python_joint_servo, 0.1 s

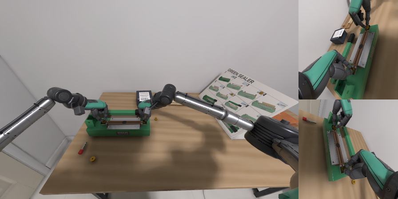R joints 67 47 -63 111 59 -65 20, 512 -81 96, 0 -1 -100, 77 64 -1, 0, tips 15 38 124, 16 56 126, 6 43 74, -10 40 66, -21 39 60. L joints 56 43 -44 98 71 -71 -14, 549 137 95, 0 0 -100, -61 79 1, 0, tips 15 -38 125, 16 -55 125, 6 -44 74, -10 -40 66, -21 -39 60. Torso joints 231. Base. Head -12 29. Camera 149 -19 497, 78 -18 -60, -20 -98 3
right.servo_j([1.163, 0.813, -1.105, 1.935, 1.029, -1.140, 0.343])
right.gripper.move(0.000)
right.move_thumb(0.015, 0.038, 0.124)
right.move_index(0.016, 0.056, 0.126)
right.move_middle(0.006, 0.043, 0.074)
right.move_ring(-0.010, 0.040, 0.066)
right.move_little(-0.021, 0.039, 0.060)
left.servo_j([0.978, 0.750, -0.768, 1.703, 1.234, -1.235, -0.253])
left.gripper.move(0.000)
left.move_thumb(0.015, -0.038, 0.125)
left.move_index(0.016, -0.055, 0.125)
left.move_middle(0.006, -0.044, 0.074)
left.move_ring(-0.010, -0.040, 0.066)
left.move_little(-0.021, -0.039, 0.060)
torso.move(0.231)
base.move(0.000, 0.000, 0.000)
head.move(-0.204, 0.503)

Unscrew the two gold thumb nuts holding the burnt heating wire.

right.servo_j([1.198, 0.782, -1.102, 1.751, 1.446, -1.114, -0.339])
right.move_thumb(0.015, 0.037, 0.124)
right.move_ring(-0.010, 0.040, 0.065)
left.servo_j([0.911, 0.743, -0.767, 1.861, 0.844, -1.284, 0.362])
left.move_index(0.016, -0.057, 0.126)
left.move_ring(-0.010, -0.040, 0.065)
torso.move(0.230)
